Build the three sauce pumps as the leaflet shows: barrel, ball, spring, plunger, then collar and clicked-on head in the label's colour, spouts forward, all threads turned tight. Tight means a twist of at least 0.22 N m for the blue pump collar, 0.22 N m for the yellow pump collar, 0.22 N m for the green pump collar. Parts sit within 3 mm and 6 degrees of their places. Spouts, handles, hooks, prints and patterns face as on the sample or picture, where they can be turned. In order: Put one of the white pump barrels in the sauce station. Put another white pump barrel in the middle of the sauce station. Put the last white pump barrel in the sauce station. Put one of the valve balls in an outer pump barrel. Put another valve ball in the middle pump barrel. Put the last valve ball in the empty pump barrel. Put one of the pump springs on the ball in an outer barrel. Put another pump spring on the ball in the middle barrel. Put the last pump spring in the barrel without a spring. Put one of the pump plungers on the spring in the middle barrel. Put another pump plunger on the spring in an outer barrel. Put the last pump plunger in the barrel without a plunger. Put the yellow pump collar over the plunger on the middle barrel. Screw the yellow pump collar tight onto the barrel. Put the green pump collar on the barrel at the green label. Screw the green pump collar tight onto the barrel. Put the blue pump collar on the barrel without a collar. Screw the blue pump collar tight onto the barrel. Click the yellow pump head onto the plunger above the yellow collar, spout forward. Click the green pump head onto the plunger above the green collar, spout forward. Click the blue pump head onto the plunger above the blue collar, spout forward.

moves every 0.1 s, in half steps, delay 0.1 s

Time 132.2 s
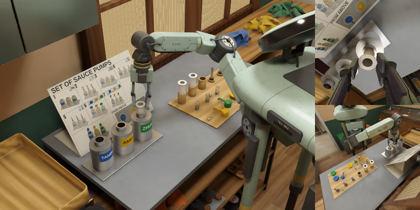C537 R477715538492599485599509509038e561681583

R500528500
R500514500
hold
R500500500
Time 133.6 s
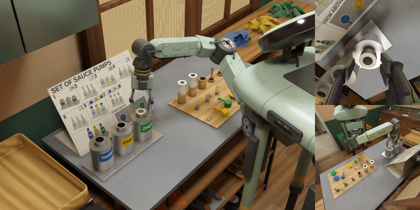C537 R477720538492599485599509509056e562682584

R535464544
R556472568500500498500
R568484587500500496500
R572492591500500496500e573520521
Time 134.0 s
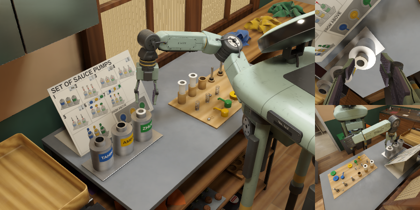C537 R485713549492599485599509509055e573681587

R574498593498500496500
R576502595498500494500
R576504595
R574506595500500494500e572504501
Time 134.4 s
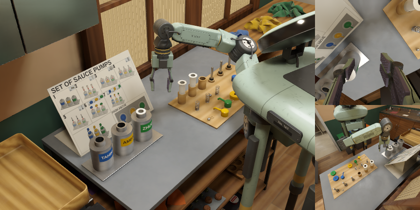C537 R501713569495599484599506509055e589686590

R576510595e573496495
R576510595500500494500e567498492
R576510595e561486486
R572512593498500496500e553486486
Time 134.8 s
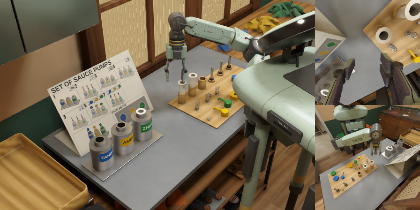C537 R517715589498599484600503509055e604686588

R572512591500500496500
R568512587500500496500
R553512570500500496500e522498494
R537508547e515482489
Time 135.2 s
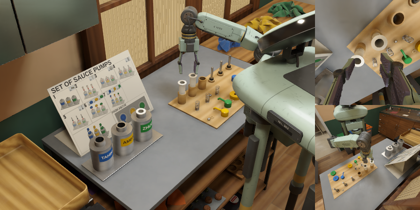C537 R531717607500598483600501509055e611686587

R519504521e507480490
R505500508
hold
hold
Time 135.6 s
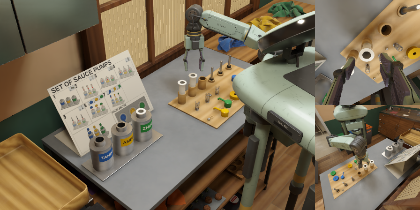C537 R535718612501598483600500509055e613683585

hold
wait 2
R498500500
hold
hold
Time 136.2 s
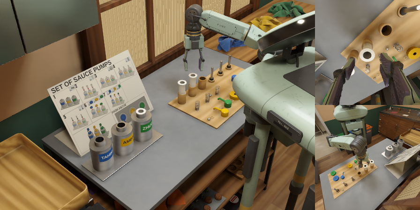C537 R534718612501599483600500509055e612683585

hold
R500520498
R498538498500500498500
R498544498
R498536498
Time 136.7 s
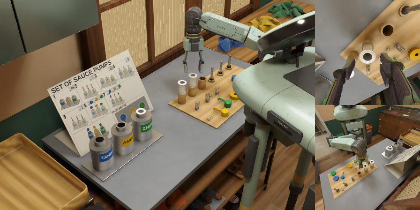C537 R534723612502599483600499509056e613686586

R500520500
hold
hold
hold
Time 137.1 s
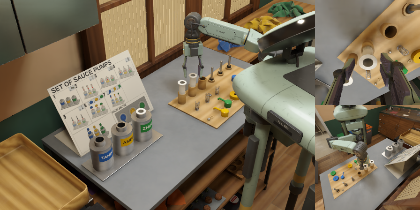C537 R534726611502599483600500509056e614687587

R500500500500500500479
hold
hold
hold
hold
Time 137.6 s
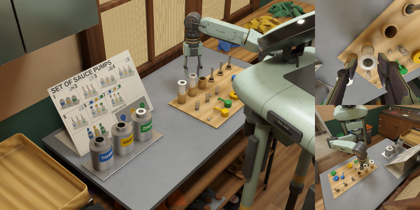C537 R534726611502599483600500509039e614687587

hold
hold
hold
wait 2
R500478500
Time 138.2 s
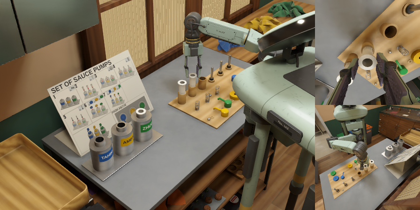C537 R534726611502599483600500509038e614687587

R500458500
R500444498
R498442500
R492442503
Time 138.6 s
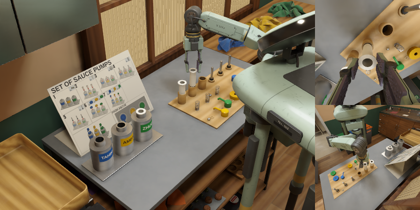C537 R534716611502599483600500509038e611682585

R480446503500496502500
R456448495502482504500
R435448484504466506500
R428456469503448508500
